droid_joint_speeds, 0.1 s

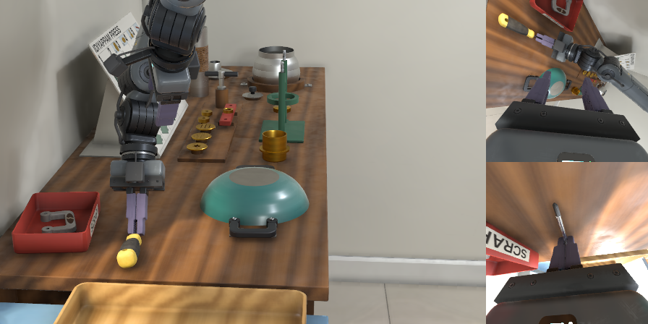R joints 29 -11 -79 13 -12 3 29, 418 60 20, 28 47 -84, -86 51 0, 5. L joints 64 49 -106 93 -35 18 -62, 394 143 277, -14 -65 -75, -18 -73 66, 60. Torso joints 740. Base. Camera 910 1319 643, -46 -81 -35, -87 50 -1

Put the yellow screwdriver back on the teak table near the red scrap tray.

[0.03, -0.09, -0.04, -0.17, 0.01, 0.09, 0.03, 0.68, 0.00, 0.00, 0.00, 0.00, 0.00, 0.00, 0.00, 0.36, 0.000, 0.000, 0.000, 0.00]
